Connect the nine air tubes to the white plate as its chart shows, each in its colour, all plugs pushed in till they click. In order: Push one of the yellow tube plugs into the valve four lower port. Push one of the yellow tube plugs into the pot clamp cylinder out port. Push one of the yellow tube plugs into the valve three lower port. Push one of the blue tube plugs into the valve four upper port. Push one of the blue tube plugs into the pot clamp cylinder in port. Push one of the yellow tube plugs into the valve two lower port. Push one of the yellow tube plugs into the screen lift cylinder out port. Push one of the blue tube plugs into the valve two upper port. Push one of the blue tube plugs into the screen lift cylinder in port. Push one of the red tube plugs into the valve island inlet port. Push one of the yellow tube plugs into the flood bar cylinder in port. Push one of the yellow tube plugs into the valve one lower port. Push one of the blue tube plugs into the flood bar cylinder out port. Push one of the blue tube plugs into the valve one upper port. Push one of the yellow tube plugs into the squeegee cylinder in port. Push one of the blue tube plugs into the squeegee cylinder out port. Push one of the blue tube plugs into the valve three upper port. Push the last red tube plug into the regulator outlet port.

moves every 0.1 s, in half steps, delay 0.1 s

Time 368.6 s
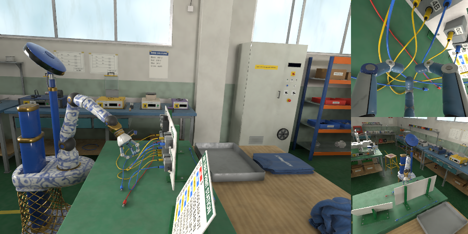C514 R441636547560577478506468405027t500479633i518511632m481510633e335563598

R471524387498516498500
R473524386498516498500
R475528390498516498500
R480534400498514498500
R492540430498510498500
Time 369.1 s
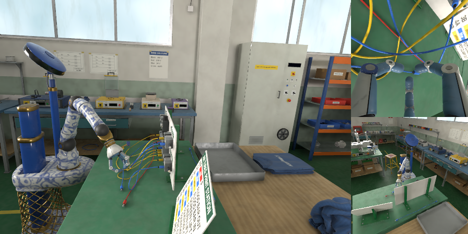C514 R434642519557576470493468406027t500479633i518511632m481510633e342567588

R504540463498508498500
R509528487
R505516493
R502506498
R500502500
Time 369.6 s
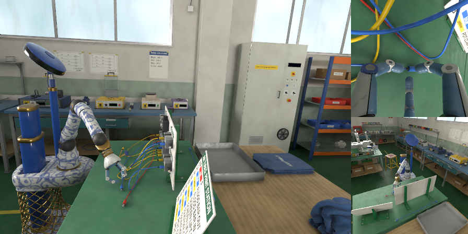C514 R434651506556575465486467407027t500479633i518511632m481510633e347571581

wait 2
R500500502
hold
R502502500i500499500m501500500
R508514497t500503498i497498498m504498498
R515526492t500501500i500499500m501500500
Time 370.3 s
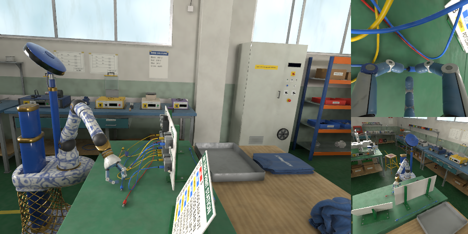C514 R434652506556575465486467407026t500479633i518511632m482510633e347571581

R511528493500502500500
R502524496
R488512499
R475508497
R463506494
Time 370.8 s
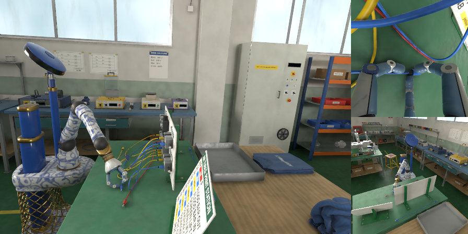C514 R435657505556575465485467407024t500481632i518510632m483510633e349573579

R453506493
R447506492t500498501
R449506492
R465506496
R486506498t500497502
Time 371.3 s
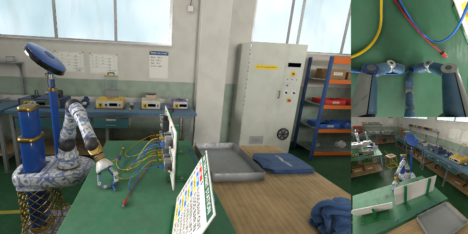C514 R423657503556575465485468407024t500481632i518510632m483510633e341569578

hold
hold
R498486500500504502500t500496501i501501500m499500500
R498462502502512504500
R501438506507530505500t500499500
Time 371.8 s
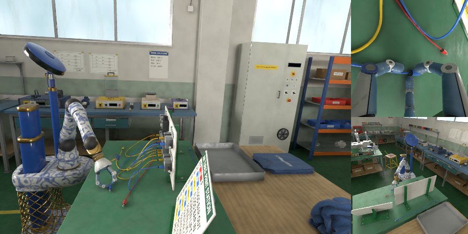C514 R422655503554576464483469407026t500478633i518510632m482510633e340569579

R499432508509546509500t500501499
R501456508507556509500t500502499
R500488504505558507500
R502520500503548506500
R502538498498534504500
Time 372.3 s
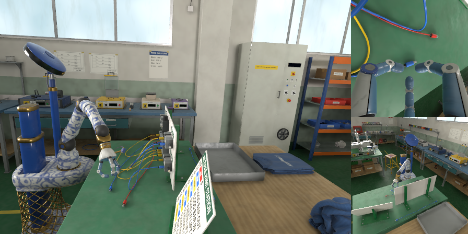C514 R421645504531582452447473420027t500479632i519511632m482510633e350569593

R502536498498520502500
R502522500498510500500
hold
R500504500
hold
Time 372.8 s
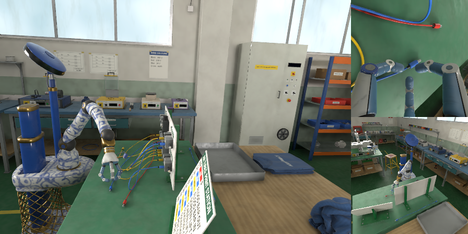C514 R421651504523582447437471428027t500479632i519511632m482510633e359574597

hold
hold
R501506494500512502500
R503514488502524502500
R504522485500530500500
R502522484498530498500
